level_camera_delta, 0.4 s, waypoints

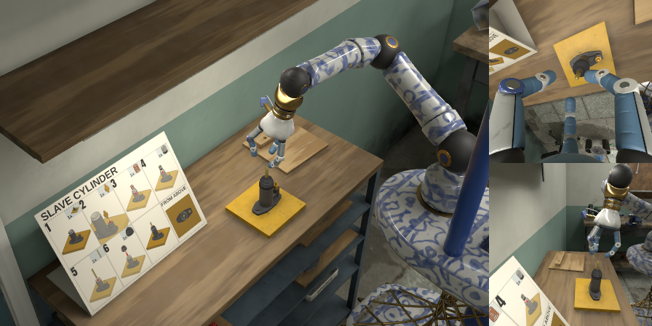R 60 1169 1329, -26 97 0, 96 26 -8, 48, tips 0 -32 147, 28 15 147, -28 16 147. Camera 1381, 0 67 74, 100 0 0

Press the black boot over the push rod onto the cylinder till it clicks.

R500474501503501534501t500501500i500500500m500500500
